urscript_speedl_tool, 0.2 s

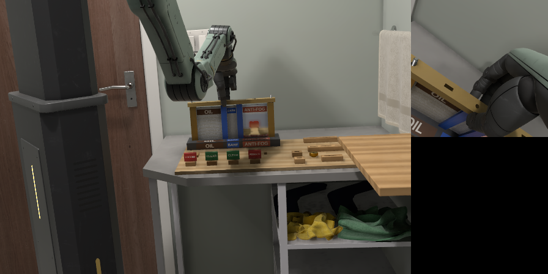R 49 265 1702, 5 100 2, 10 -3 99, 19, tips 19 37 149, 31 74 150, 8 75 150, -14 52 67. Base. Camera 444, -2 23 97, 100 7 0

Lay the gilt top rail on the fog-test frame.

speedl(in_tool([0.000, 0.000, 0.009, 0.00, 0.00, 0.00]), a=5)
rq_move(228)
set_thumb([-0.008, -0.081, 0.024])
set_index([0.006, 0.040, 0.011])
set_middle([0.005, 0.040, 0.013])
set_ring([0.000, 0.000, 0.000])
set_base([0.000, 0.000, 0.00])
